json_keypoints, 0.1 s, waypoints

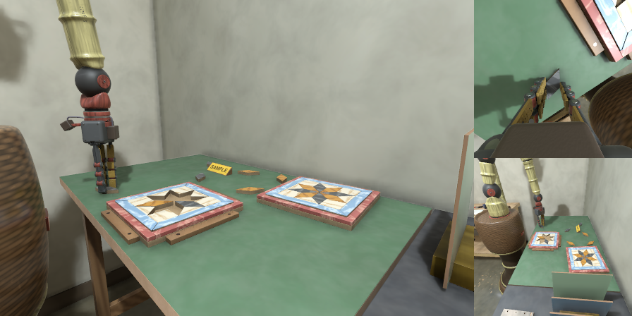R 341 176 847, 0 1 -100, -54 -84 0, 31. Camera 206 -588 1059, 62 76 -20, 78 -63 0
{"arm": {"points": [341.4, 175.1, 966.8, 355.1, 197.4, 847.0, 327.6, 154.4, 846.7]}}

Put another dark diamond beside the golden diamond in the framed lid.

{"arm": {"points": [341.5, 174.1, 978.3, 354.2, 194.9, 858.4, 328.8, 155.1, 858.1]}}
